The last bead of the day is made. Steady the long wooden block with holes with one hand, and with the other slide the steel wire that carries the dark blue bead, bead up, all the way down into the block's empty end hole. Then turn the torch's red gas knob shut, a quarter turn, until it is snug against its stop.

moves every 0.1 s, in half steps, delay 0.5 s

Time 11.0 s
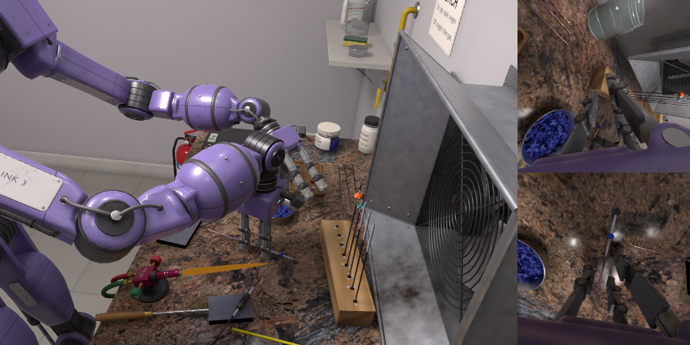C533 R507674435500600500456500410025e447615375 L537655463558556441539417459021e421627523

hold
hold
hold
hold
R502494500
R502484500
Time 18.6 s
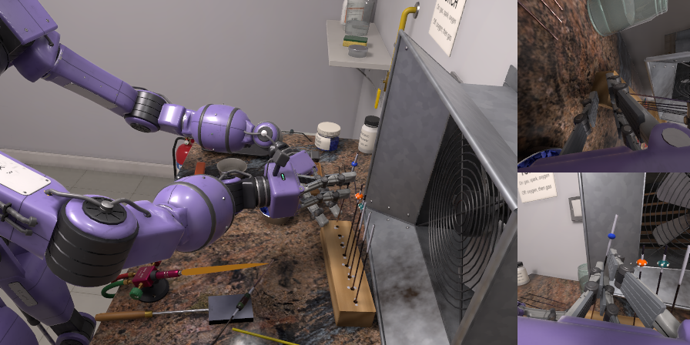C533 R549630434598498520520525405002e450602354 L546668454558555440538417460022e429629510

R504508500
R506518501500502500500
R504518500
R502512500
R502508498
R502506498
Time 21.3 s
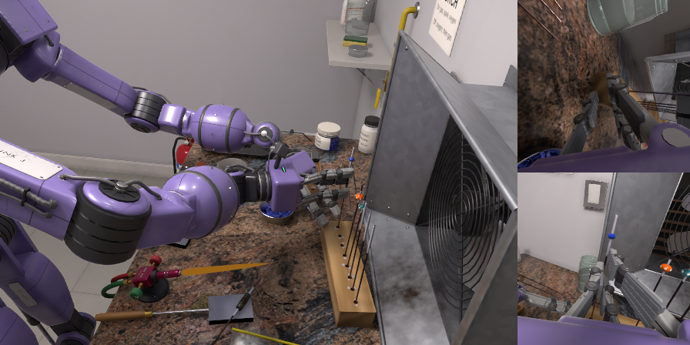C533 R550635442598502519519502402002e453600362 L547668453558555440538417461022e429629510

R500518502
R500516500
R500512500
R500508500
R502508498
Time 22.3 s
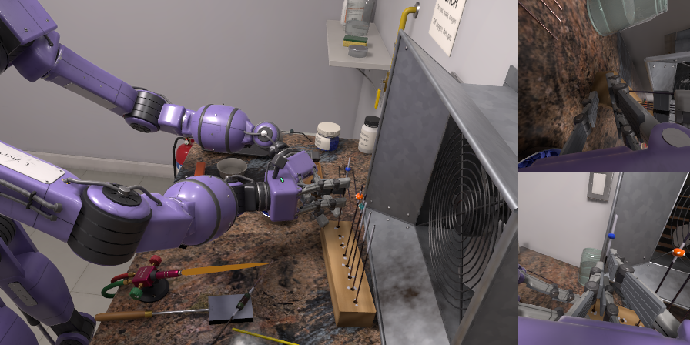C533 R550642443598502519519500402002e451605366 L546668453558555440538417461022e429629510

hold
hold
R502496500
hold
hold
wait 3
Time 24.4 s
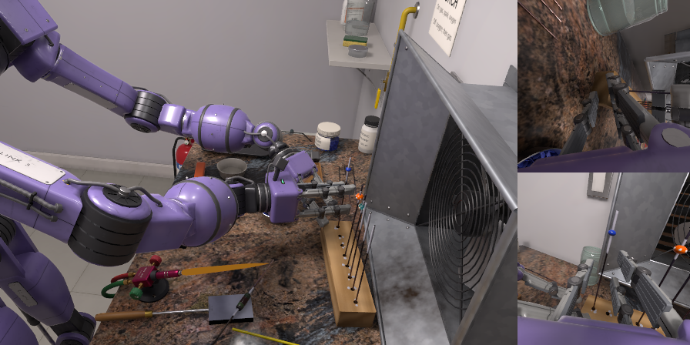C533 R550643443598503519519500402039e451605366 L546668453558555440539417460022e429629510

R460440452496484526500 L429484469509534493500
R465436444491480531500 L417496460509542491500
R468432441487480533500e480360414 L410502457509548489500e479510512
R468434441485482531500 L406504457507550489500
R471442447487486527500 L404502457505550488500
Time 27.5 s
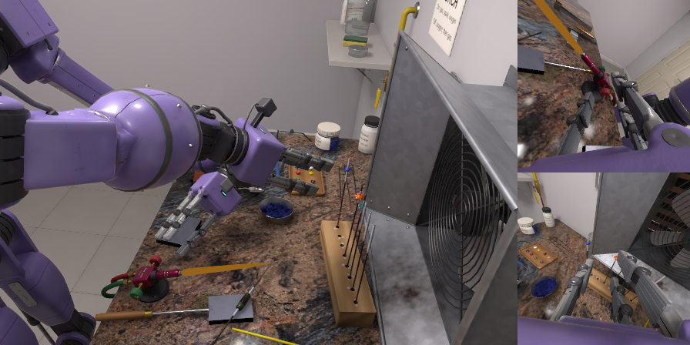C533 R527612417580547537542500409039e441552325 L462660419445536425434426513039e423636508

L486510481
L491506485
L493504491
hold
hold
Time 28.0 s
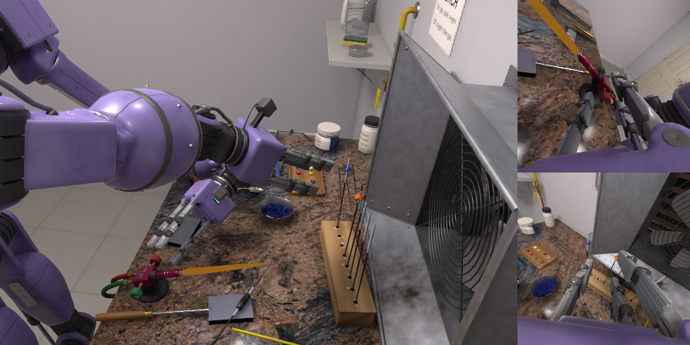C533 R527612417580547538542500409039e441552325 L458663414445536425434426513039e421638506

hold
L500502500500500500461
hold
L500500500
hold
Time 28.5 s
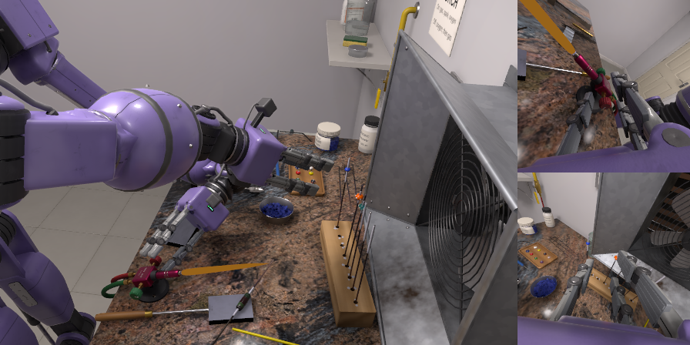C533 R527612417580547538542500409039e441552325 L456664411445536425434426512039e420640505

hold
hold
hold
hold
hold
hold
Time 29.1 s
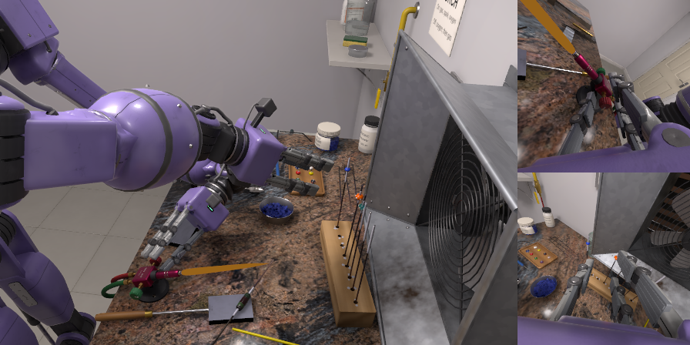C533 R527612417580547538542500409039e441552325 L456664411445536425434426512021e420640505

L500498500497500490500
L498498500496500480500
L498496502493502471500
L496496502491502467500
L496496502489502465500
L496496502489504465500
L496498502489504465500e472512515
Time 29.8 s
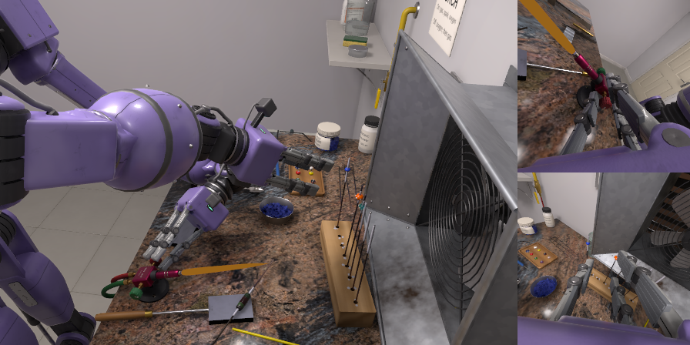C533 R527612417580547538542500409039e441552325 L456664411446537424432428513021e420640505

L496498502490504463500
L496498502490504463500
L496498502489504465500
L496498502489504465500
L496500502489504465500
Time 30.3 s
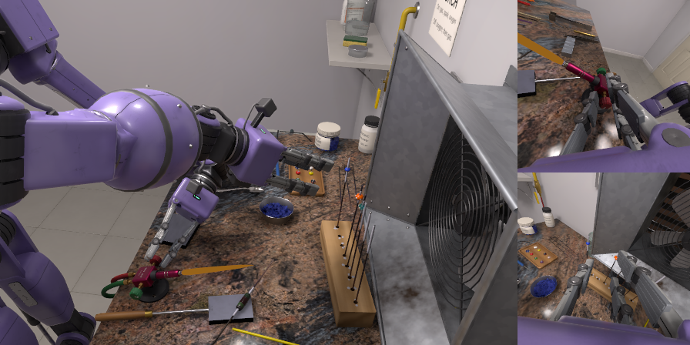C533 R527612417580547538542500409039e441552325 L455663411459547422413453518021e414641511

L496500502489504465500
L496500502490504463500
L496500502490504463500
L496502502489504465500
L496502502489504465500e459512506
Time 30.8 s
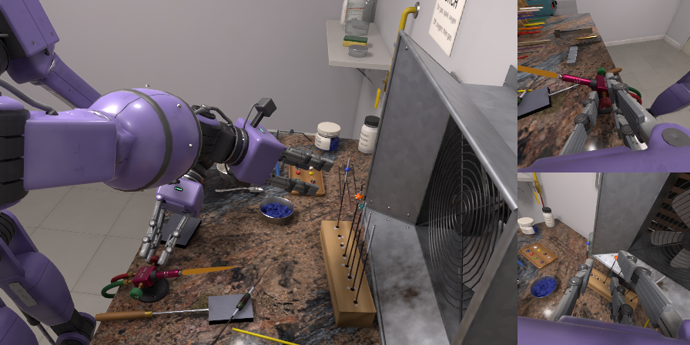C533 R527612417580547538542500409039e441552325 L453663411475552419403488522021e406643516

L496502502492504463500
L496502502492504463500
L496502502491504465500
L496502502491504465500
L496504502493504467500
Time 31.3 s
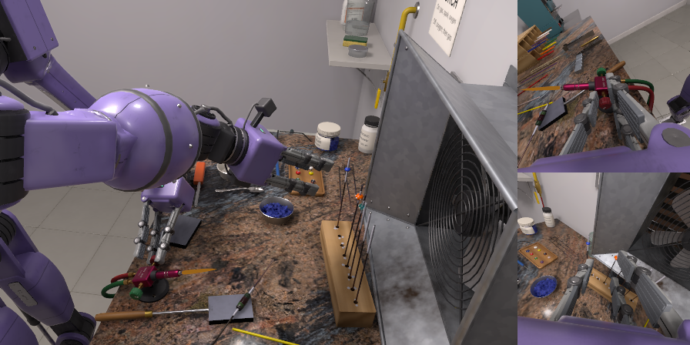C533 R527612417580547538542500409039e441552325 L452663412491551414406523524021e395646520

L498502502495504471500
L498502502494504477500e474506496
L500502502496502483500
L500502500497502488500
L500502500499502492500
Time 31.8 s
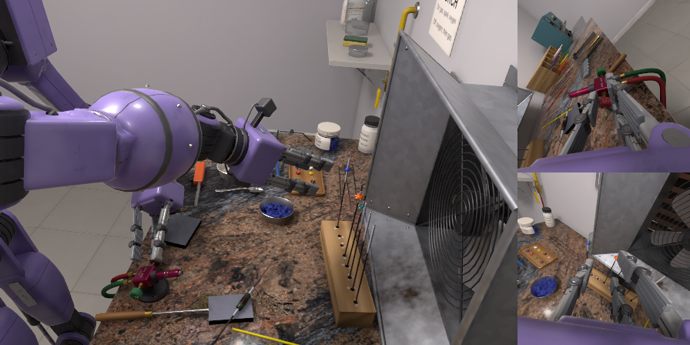C533 R527612417580547538542500409039e441552325 L450664412506544410420556522021e383649522

hold
hold
L502500500502502498512
hold
hold
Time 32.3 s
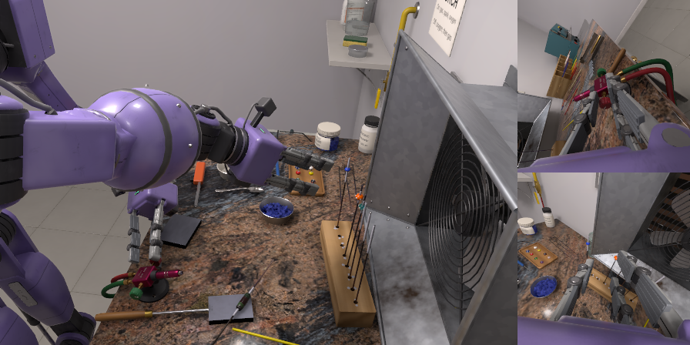C533 R527612417580547538542500409039e441552325 L449664412512537408432571520021e376650521

hold
hold
hold
hold
hold
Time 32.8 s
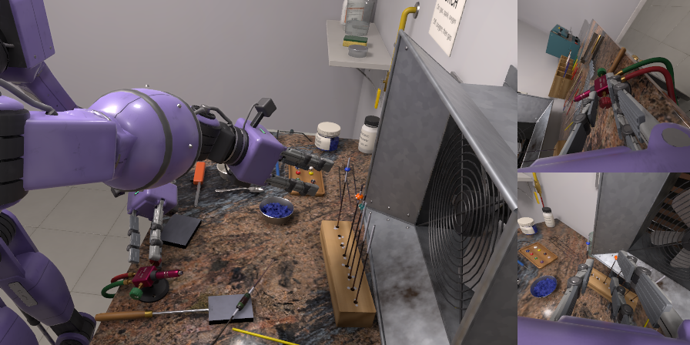C533 R527612417580547538542500409039e441552325 L450664413513537408433572520027e376650521

R500500500500500500531 L496496504500500500537
L491488509
L490474515500500502500
L496462520501500506500
L512452521503500512500
L528444519504500517500
L543438516504498520500
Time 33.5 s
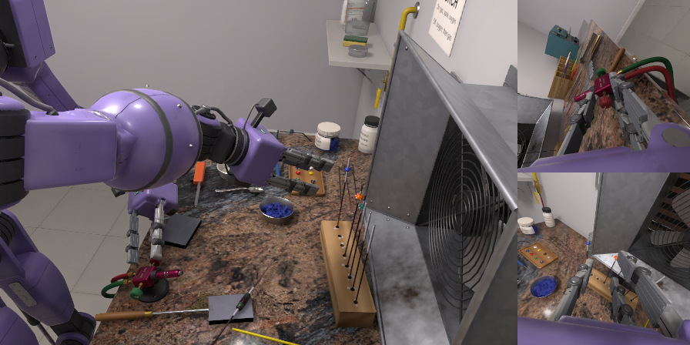C533 R527612417580547538542500409039e441552325 L449664413512538408434572521033e376650521

L551438515506498521500
L549444513506500521500
L541452510504500518500
L527466507503500512500
L518478504501498506500
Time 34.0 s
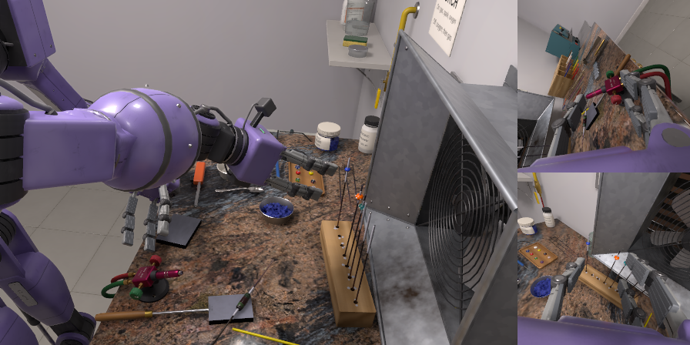C533 R527612417580547538542500409070e441552325 L451653418509541409428566522070e382646527

L508490501
L502496500
hold
hold
hold
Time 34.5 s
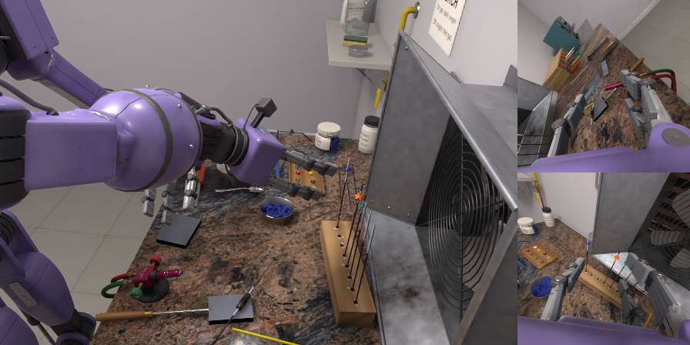C533 R527612417580547537542500409070e441552325 L462639421502546411417551524070e400638528

hold
hold
hold
hold
hold
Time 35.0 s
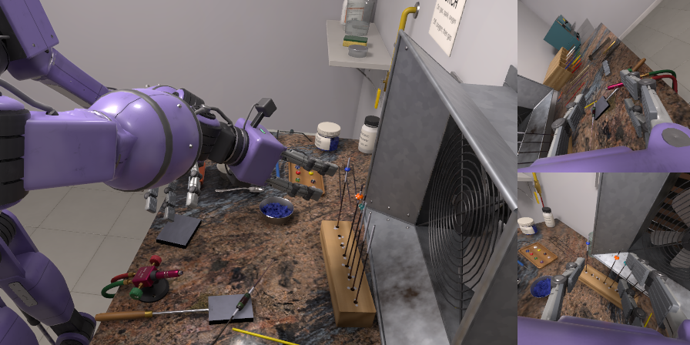C533 R527612417580547538542500409070e441552325 L463637421503546411417550523070e401637528

hold
hold
hold
hold
hold
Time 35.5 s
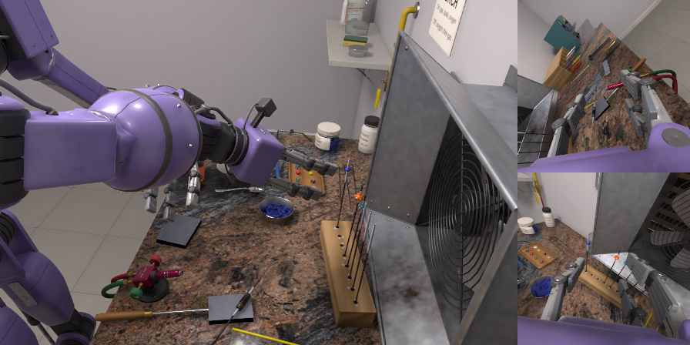C533 R527612417580547538542500409070e441552325 L463637421503546411417550523070e401637528

done
